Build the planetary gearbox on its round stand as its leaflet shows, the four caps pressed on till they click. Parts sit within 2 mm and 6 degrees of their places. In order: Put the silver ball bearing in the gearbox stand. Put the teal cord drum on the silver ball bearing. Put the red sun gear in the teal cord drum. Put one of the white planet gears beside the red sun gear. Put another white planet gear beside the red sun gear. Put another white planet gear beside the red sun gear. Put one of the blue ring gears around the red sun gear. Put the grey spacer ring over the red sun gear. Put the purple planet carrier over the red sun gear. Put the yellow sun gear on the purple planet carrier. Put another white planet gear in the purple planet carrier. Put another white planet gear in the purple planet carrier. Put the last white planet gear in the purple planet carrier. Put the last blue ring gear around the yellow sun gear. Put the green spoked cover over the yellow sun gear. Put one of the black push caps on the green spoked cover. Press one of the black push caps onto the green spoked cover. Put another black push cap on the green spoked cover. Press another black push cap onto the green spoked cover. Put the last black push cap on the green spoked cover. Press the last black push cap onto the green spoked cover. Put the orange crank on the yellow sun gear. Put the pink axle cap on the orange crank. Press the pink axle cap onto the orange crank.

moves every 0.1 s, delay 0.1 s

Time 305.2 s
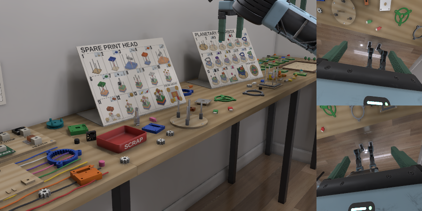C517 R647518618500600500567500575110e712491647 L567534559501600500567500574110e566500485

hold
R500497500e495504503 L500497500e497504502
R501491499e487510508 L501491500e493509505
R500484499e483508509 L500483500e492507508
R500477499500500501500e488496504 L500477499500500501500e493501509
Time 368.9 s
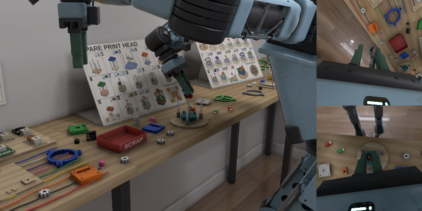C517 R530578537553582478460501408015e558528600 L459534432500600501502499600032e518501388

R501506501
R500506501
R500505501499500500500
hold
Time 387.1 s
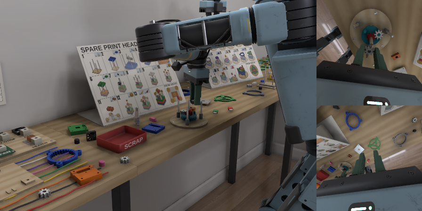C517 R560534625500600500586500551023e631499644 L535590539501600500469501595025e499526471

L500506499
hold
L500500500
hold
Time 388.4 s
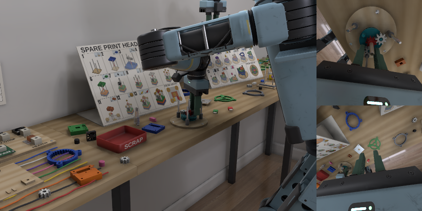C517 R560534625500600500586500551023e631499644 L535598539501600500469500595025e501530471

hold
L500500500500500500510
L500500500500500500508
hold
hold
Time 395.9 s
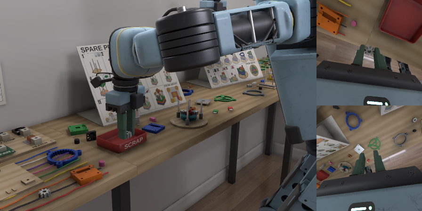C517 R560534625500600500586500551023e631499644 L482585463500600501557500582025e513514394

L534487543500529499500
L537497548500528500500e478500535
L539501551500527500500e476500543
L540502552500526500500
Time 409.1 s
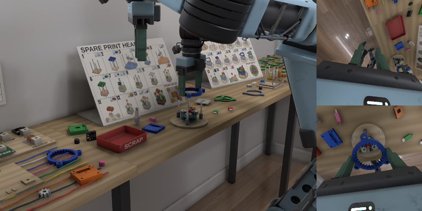C517 R530578538500600501567499575083e569514604 L492533450500600500483500598033e522500386

hold
hold
hold
hold
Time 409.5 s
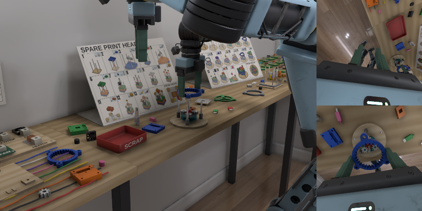C517 R529579539501600501566499575083e569514603 L491534451500600500483500598033e525500384

hold
hold
hold
hold
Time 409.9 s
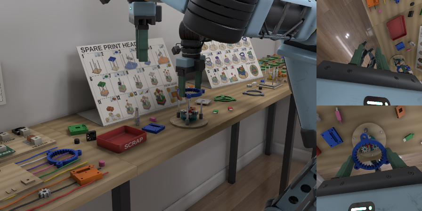C517 R529579538500600501566499575083e569514603 L492534451500600500482500598033e525500384

hold
R500505500
R500509501
R500507501
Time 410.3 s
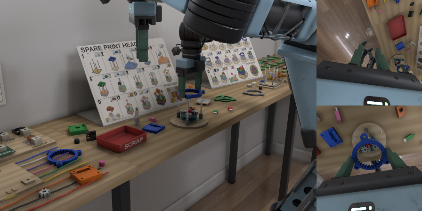C517 R529580538501600501566499575083e569515602 L492534450500600500482500598033e525500384

hold
hold
R499509500500501500500
R498515501
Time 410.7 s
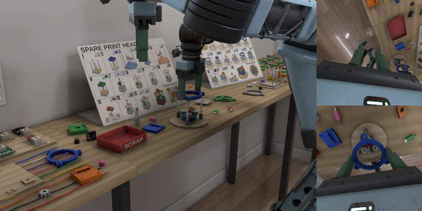C517 R529581538500600501566499575083e569516603 L492534450500600500482500598033e525500384

R499512501
hold
hold
hold
R500501500
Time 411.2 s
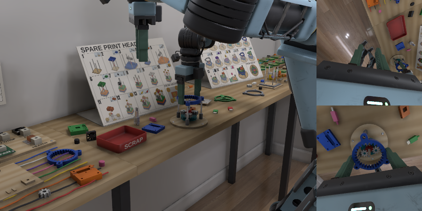C517 R529585539500600501567499574083e569518602 L492534450500600500482500598033e525500384

R500503500
R500505500
R500506499
R500505500
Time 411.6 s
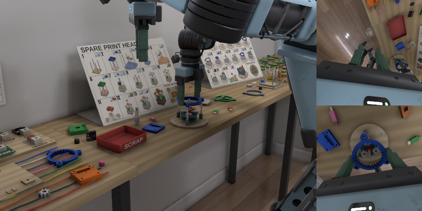C517 R529587539500600501567499574083e569519602 L492534450500600500482500598033e525500384

R500503500
hold
hold
R500506500
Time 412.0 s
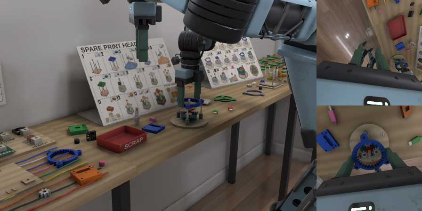C517 R529588539500600501567499574083e569520602 L492534450500600500482500598033e525500384

R500512500
R500514500
R500512500
R500508500
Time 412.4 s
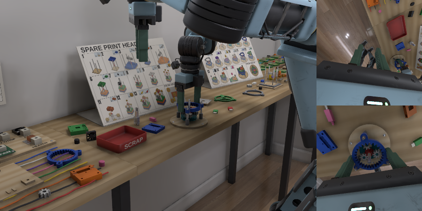C517 R529593539501600501567499574083e569522601 L492534450500600500482500598033e525500384

hold
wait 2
R500501500
R500503500
R500505500
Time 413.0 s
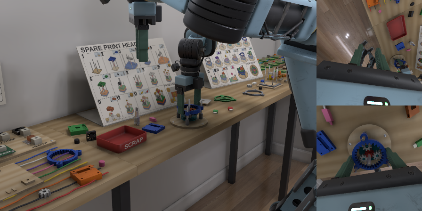C517 R529594539500600501567499574083e569523601 L492534450500600500482500598033e525500384

R500506500
R500506500
R500506500
R500505500
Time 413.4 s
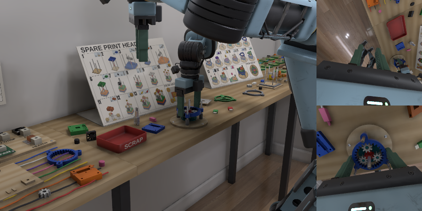C517 R529597539501600501567499574083e569524601 L492534450500600500482500598033e525500384

hold
hold
R500500499500500500510
R500500500500500500508
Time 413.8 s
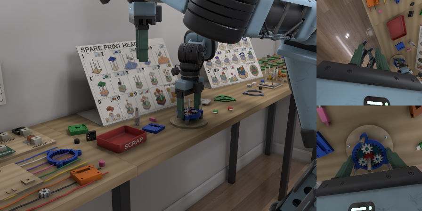C517 R529598539500600501567499574083e569525601 L492534450500600500482500598033e525500384

hold
R500494500
R500484500
R500473500
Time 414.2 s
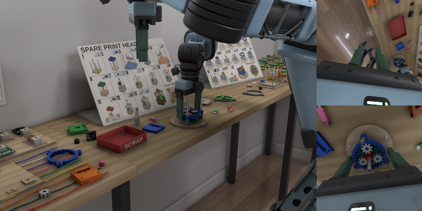C517 R529597539500600501567499574091e569525601 L492534450500600500482500598033e525500384

R500465500
R500465500
R500472501
R500482500
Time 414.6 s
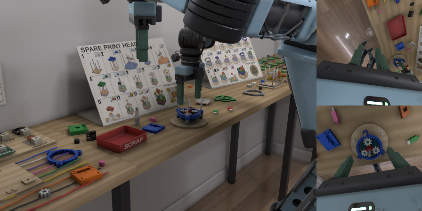C517 R529584539500600501567499574091e569517602 L492534450500600500482500598033e525500384

hold
hold
hold
R503500503
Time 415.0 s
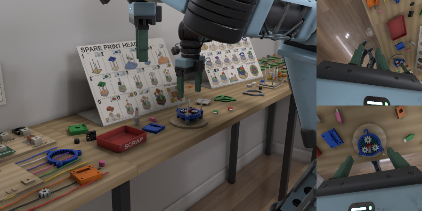C517 R529579539500600501567499574091e569515603 L492534450500600500482500598033e525500384

R513500515500501500500
R525499529
R536499541500502500500
R542498547500502500500e545494544
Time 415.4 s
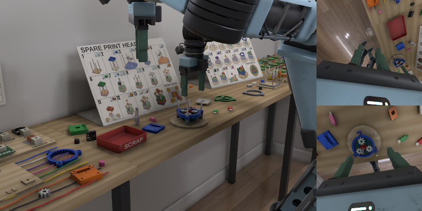C517 R534579545500600501568499574091e574515609 L491534450500600500482500598033e525500384

R545498549500503500500e552493544
R545498549e558494540
R545500550500502499500e565497536
R544498551500503499503e570496530
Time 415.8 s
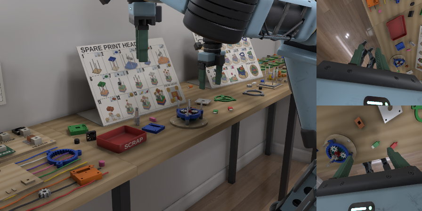C517 R553578565500600501570500571091e596513628 L492534450500600500482500598033e525500384

R545499550500503499500e575497524
R545498550500502500500e579497516
R545498550500502500500e583496508
R545499550500503499500
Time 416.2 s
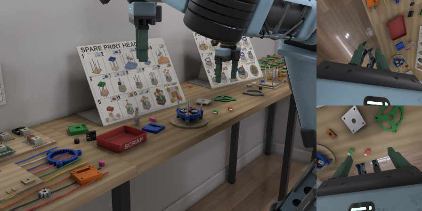C517 R573577587500600500573500569094e629511638 L492534450500600500482500598033e525500384

R544498550501503499500
R545500550501503500500
R544505550500503500500
R543511549500503500500
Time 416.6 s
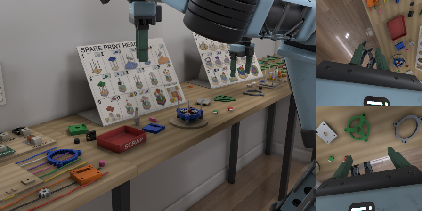C517 R592577608500600500576500566094e664511634 L492534450500600500482500598033e525500384

R540522546e543499477
R535531540501502500500e529500482
R525532529501502500500e514501490
R517528518500502499500
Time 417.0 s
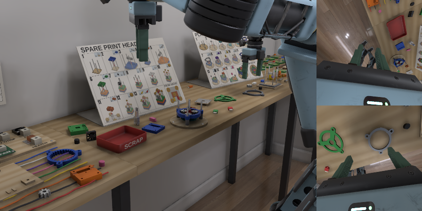C517 R610586627499600500578501563094e684510625 L492533450500600500482500598033e525500384

R508516508
hold
R500500500501500500500
hold
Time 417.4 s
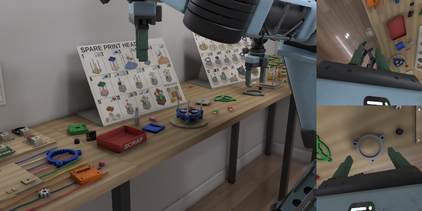C517 R615593632500600499579500561094e685510624 L492534450500600500482500598033e525500384

hold
R500511501
R501521502
R501525501
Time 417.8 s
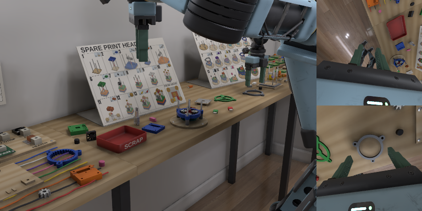C517 R615595632500600500579500561094e685510624 L492534450500600500482500598033e525500384

R500522501
R500517500
R500511500
R501506500
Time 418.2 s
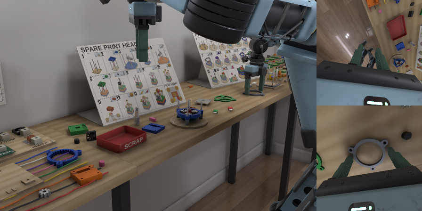C517 R615604633500600500579500562094e680510627 L492534450500600500482500598033e525500384

hold
hold
R500503500499500501460
R500503500499500501460
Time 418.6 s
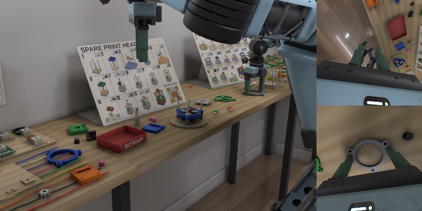C517 R615605633501600501579499561094e680510627 L492534450500600500482500598033e525500384

R500503500499500501460
R499503499499500501460
R499503499499500501490
R499503499500500501490
R499503499499500501490
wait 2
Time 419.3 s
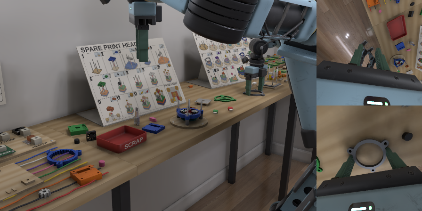C517 R615605633501600500579499561082e680510627 L492534450500600500482500598033e525500384

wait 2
R499489499
R499474499500501501500e514501491
R498460498500502500500
R495454493500504500500
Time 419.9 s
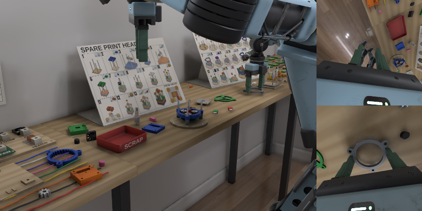C517 R615600633500600500579500561082e683510625 L491534451500600500482500598033e525500384

R486453484500507500500
R476456474500510499500
R467470463499512499500
R460484456499514500500
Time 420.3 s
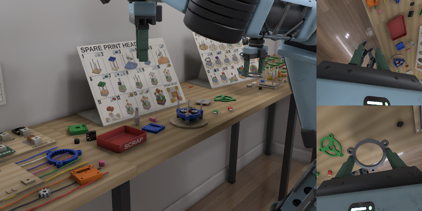C517 R609580626500600500585500553082e684510625 L492534450500600500482500598033e525500384

R457494452500513500500
R456498451500512500500
R456500451499512500500e428501520
R456500451499512500500e422499513
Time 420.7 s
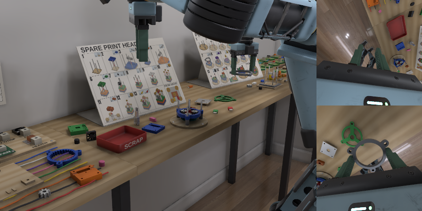C517 R591576607500600501593499536082e661511635 L492534450500600500482500598033e525500384

R457500451499511500500e421498505
R457500451499511500500
R456500451500512500500
R457500451500512500500
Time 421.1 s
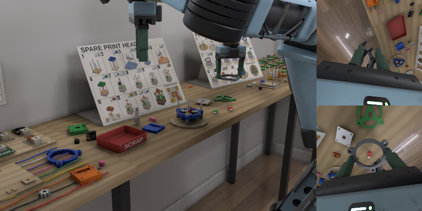C517 R572576586501600500598499519082e626510638 L492533450500600500482500598033e525500384

R457500451499511500500e431502475
R456500452499511501500e436501469
R456500452500511501500e440502464
R457501451500512500500e446504460
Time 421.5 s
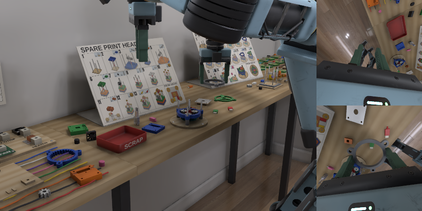C517 R553576565501600500600499502082e595512627 L492534450500600500482500598033e525500384

R458503452499512500500e452506458
R460506456499512501500e460506458
R470512467500509501500
R480512478500505501500
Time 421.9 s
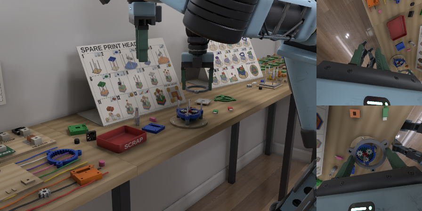C517 R534578545502600500599498484082e574514609 L492534450500600500482500598033e525500384

R490510490
hold
hold
hold
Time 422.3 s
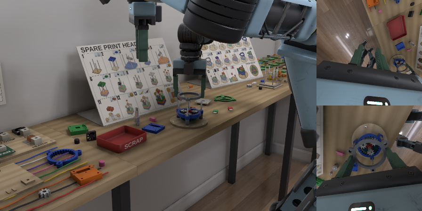C517 R529581539501600500598499480082e569516603 L492534450500600500482500598033e525500384

R500508500
R500515500500501500500
R500512500
R500504500500500500500
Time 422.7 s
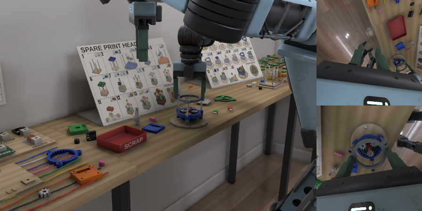C517 R529585539501600500598499479082e569518603 L492534450500600500482500598033e525500384

R500500500
hold
hold
R500502500
R500505500
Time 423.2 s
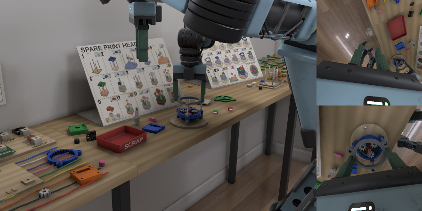C517 R529586539501600500598499479082e569519603 L492534450500600500482500598033e525500384

R501506500
R500506500
R500504501
hold
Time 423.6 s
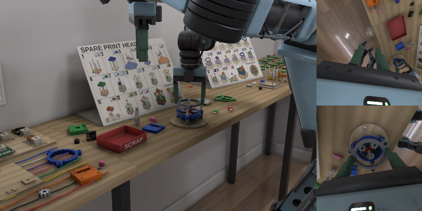C517 R529588539501600500598499479082e569520602 L492534450500600500482500598033e525500384

R500500500
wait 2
R500506500
R500515500
R500518500
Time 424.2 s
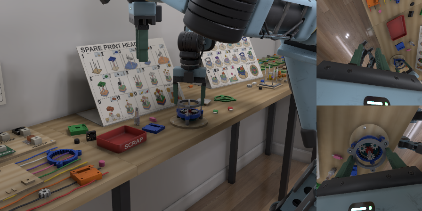C517 R529589539501600500598499479082e569521602 L492534450500600500482500598033e525500384

R500514500
R500507500
hold
R500501500
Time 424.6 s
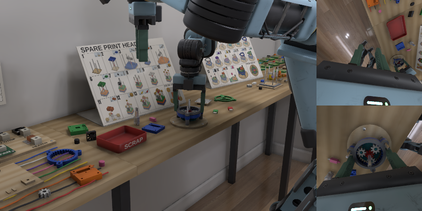C517 R529595539501600500598499479082e569524602 L492534450500600500482500598033e525500384

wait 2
R500500500
R500500500500500499510
R500500500500500499508
hold
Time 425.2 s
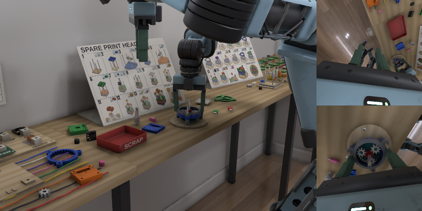C517 R529595539501600500598499479088e569524601 L492534450500600500482500598033e525500384

hold
R500497500
R500484500
R500470500
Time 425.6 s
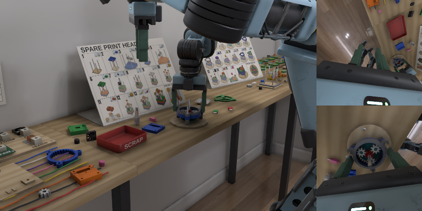C517 R529595539502600500598498479090e569524601 L492534450500600500482500598033e525500384

R500464500
R500467500
R500479501
hold
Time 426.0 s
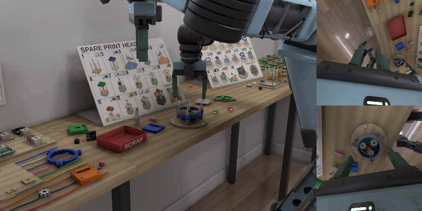C517 R529581539502600500598499479090e569517603 L492534450500600500482500598033e525500384

hold
hold
R503500505500509500500
R506500511500517500495
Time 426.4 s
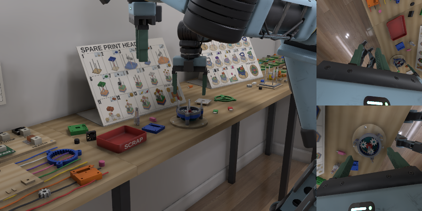C517 R529579539502600500597498478090e569516603 L492534450500600500482500598033e525500384

R508500517500524500500
R509500519500528500500
R510500520500529500500e515498518
R510500520500529500495e516498518
